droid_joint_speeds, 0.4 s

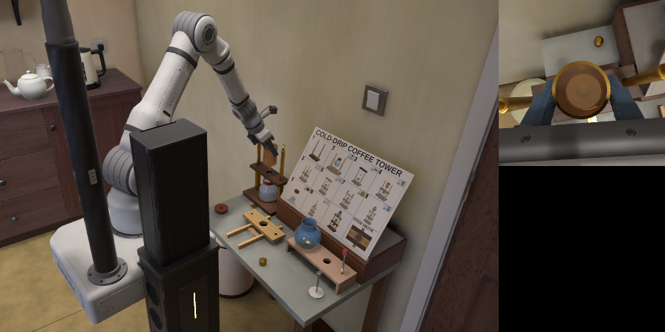R joints 76 35 111 -72 14 -85, 155 -596 236, -12 -52 -85, -98 22 0, 54. Torso joints 537. Base. Camera -801 364 929, 65 -58 -49, -66 -76 3

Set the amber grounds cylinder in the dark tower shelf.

[0.00, 0.11, 0.00, -0.41, -0.02, 0.42, 0.55, 0.000, 0.000, 0.000, 0.000]
